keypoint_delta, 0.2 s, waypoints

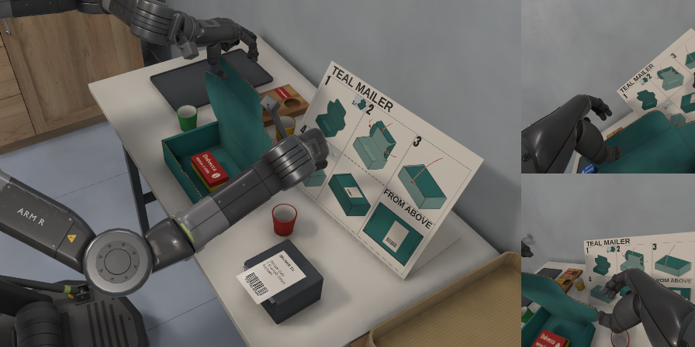R 67 741 833, -36 71 61, 86 0 51, 30, tips 15 24 124, 24 69 125, 6 69 125, -10 40 66, -21 39 60. L -40 661 1007, 32 93 19, -80 37 -47, 56, tips 15 -11 124, 24 -82 125, 7 -82 125, -10 -40 66, -21 -39 59. Base. Camera 974, 1 70 72, 100 -1 0

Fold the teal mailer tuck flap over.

R499500500497501497504500501t500500500i500500500m500501500r500499502l500500500 L500515500516492509484508490t500488500i500512500m500512500r500500500l500500500 B500500500
